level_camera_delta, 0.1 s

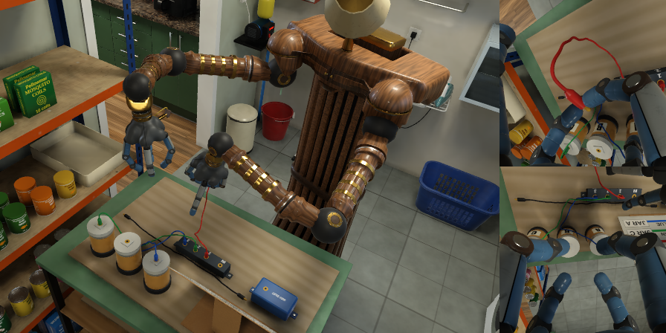R -230 923 1054, 11 99 -7, 22 -10 -97, 56, tips 0 -38 179, 38 0 178, 0 38 179, -38 0 179. L -61 1066 1138, -20 92 33, 96 25 -13, 8, tips 0 13 162, 116 0 177, 0 -14 162, -123 0 175. Base. Camera 1364, 7 65 76, 99 -11 0

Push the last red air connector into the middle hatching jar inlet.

R504504503498501499499t500500500i501500500m500500500r501500500 L515508477506485495492t500493495i500500500m500512492r495500496 B500500500
